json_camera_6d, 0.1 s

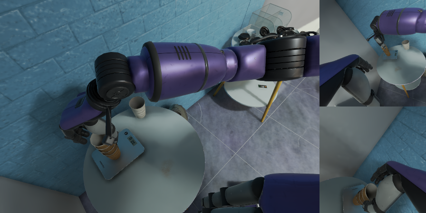R -236 121 618, 7 58 81, -99 -3 10, 92, tips 26 22 217, 37 141 220, 7 141 219, -22 142 213, -48 146 191. L 198 205 312, 7 58 81, 99 2 -10, 168, tips 26 19 216, 37 -182 218, 7 -183 219, -22 -184 213, -49 -181 180. Camera 780, -7 -58 -81
{"right": {"position": [-0.236, 0.121, 0.618], "rotation": [-0.080, 0.817, -0.571, -0.994, -0.025, 0.102], "gripper": 0.092, "thumb": [0.026, 0.022, 0.217], "index": [0.037, 0.141, 0.220], "middle": [0.007, 0.141, 0.219], "ring": [-0.022, 0.142, 0.213], "little": [-0.048, 0.146, 0.191]}, "left": {"position": [0.198, 0.205, 0.312], "rotation": [0.076, -0.815, 0.574, 0.995, 0.024, -0.099], "gripper": 0.168, "thumb": [0.026, 0.019, 0.216], "index": [0.037, -0.182, 0.218], "middle": [0.007, -0.183, 0.219], "ring": [-0.022, -0.184, 0.213], "little": [-0.049, -0.181, 0.180]}}

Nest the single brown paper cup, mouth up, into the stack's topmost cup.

{"right": {"position": [-0.237, 0.101, 0.588], "rotation": [-0.079, 0.817, -0.571, -0.994, -0.024, 0.103], "gripper": 0.093, "thumb": [0.026, 0.022, 0.217], "index": [0.037, 0.141, 0.220], "middle": [0.007, 0.141, 0.219], "ring": [-0.022, 0.141, 0.213], "little": [-0.049, 0.145, 0.191]}, "left": {"position": [0.198, 0.205, 0.312], "rotation": [0.076, -0.816, 0.573, 0.995, 0.024, -0.098], "gripper": 0.168, "thumb": [0.026, 0.019, 0.216], "index": [0.037, -0.182, 0.218], "middle": [0.007, -0.183, 0.219], "ring": [-0.022, -0.184, 0.213], "little": [-0.049, -0.181, 0.180]}}
